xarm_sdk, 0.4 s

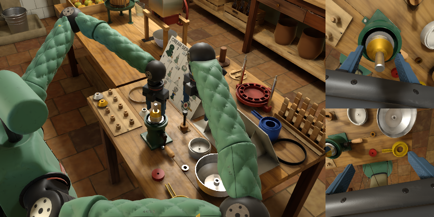R 634 -184 393, 0 0 -100, 0 -100 0, 110. L 634 90 187, 0 0 -100, 40 -92 0, 66. Base. Camera 68 -828 1112, 42 64 -65, 84 -55 0
right.set_servo_cartesian([634.1, -183.8, 392.9, 179.9, 0.1, 0.0])
right.set_gripper_position(850)
left.set_servo_cartesian([633.6, 89.6, 187.5, -179.9, 0.2, 23.6])
left.set_gripper_position(508)
base.move(0.0, 0.0, 0.0)

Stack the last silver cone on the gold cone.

right.set_servo_cartesian([633.6, -184.6, 393.1, 179.9, 0.1, 0.0])
left.set_servo_cartesian([654.7, 124.8, 214.1, -179.9, 0.2, 24.2])
